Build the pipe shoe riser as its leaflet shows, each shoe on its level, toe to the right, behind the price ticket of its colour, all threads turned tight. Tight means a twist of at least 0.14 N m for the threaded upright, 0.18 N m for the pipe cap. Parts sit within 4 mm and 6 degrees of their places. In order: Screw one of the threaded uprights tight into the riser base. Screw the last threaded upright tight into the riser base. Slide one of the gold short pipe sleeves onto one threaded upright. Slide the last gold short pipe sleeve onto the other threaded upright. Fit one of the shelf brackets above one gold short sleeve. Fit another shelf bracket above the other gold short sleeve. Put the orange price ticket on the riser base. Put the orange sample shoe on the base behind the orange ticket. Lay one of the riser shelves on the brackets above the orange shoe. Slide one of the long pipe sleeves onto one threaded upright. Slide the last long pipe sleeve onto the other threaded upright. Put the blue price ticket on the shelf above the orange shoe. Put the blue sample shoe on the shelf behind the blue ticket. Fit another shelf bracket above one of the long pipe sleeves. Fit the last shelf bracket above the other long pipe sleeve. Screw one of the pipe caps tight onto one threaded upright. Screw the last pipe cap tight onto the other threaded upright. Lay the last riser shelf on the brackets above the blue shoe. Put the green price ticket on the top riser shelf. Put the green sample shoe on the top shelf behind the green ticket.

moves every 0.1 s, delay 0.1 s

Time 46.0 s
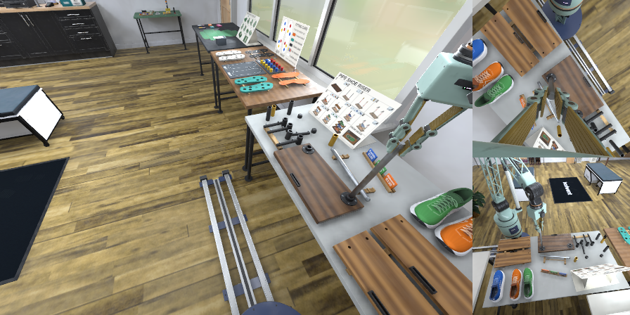C547 R624587347500600500414500551020e576441258 E537548

R499499500500542500500
R499499500500542500500
R499499500500542500500
R499499500500542500500
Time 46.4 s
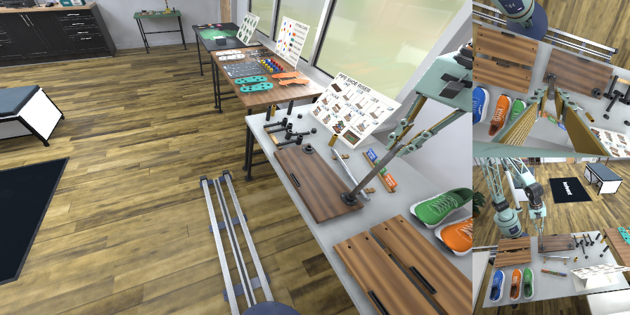C547 R624587347500600500460500592020e576441258 E537548

R499499500500542500500
R499499500500542500500
R499499500500542500500
R499499500500542500500
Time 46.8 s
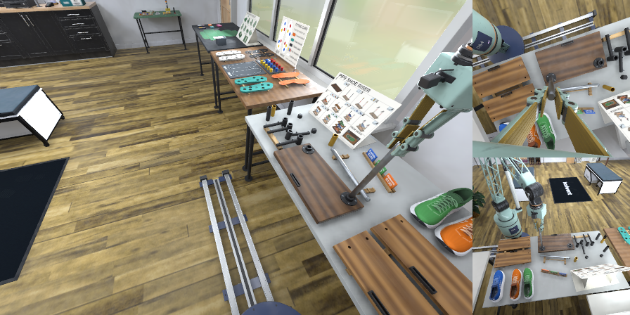C547 R624587347500600500522500598020e576441258 E537548

R499499500500542501500
R499499501500542501500
R499499501500542500500
R499499500500543500500
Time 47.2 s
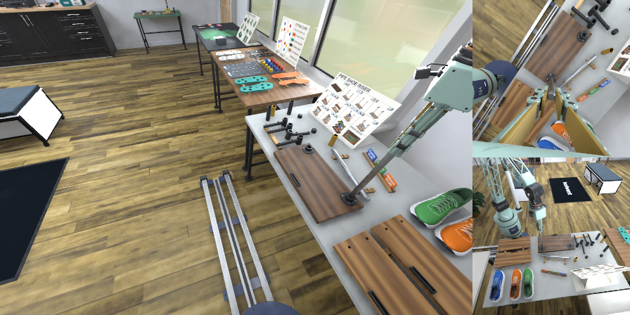C547 R624587347500600500575500567020e576441258 E537548

R499499500500543500500
R499499501500542500500
R499499501500542500500
R499499500501539500500
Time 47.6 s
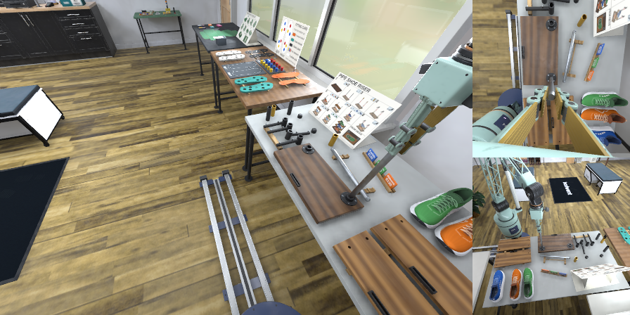C547 R624588347500600499600500510020e576441259 E537548

R499499500501525500500
hold
hold
hold
